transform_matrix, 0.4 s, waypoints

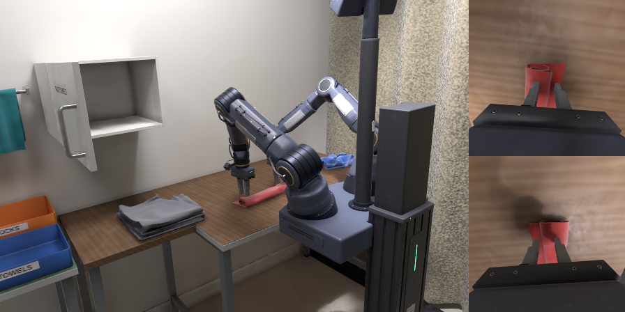R 528 -123 53, -4 0 -100, -100 -8 4, 31. L 511 100 54, -4 0 -100, 100 8 -4, 30. Base. Camera -707 957 665, 80 -53 -28, -57 -82 -6
right matrix: 0.078 -0.996 -0.041 0.528 -0.997 -0.078 -0.001 -0.123 -0.002 0.041 -0.999 0.053; gripper: 0.031
left matrix: -0.076 0.996 -0.038 0.511 0.997 0.076 -0.002 0.100 0.001 -0.038 -0.999 0.054; gripper: 0.030
base: 0.000 0.000 0.000

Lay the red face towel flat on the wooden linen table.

right matrix: 0.079 -0.996 -0.048 0.544 -0.997 -0.079 -0.006 -0.138 0.003 0.048 -0.999 0.051
left matrix: -0.078 0.995 -0.056 0.525 0.997 0.078 -0.007 0.113 -0.002 -0.056 -0.998 0.053
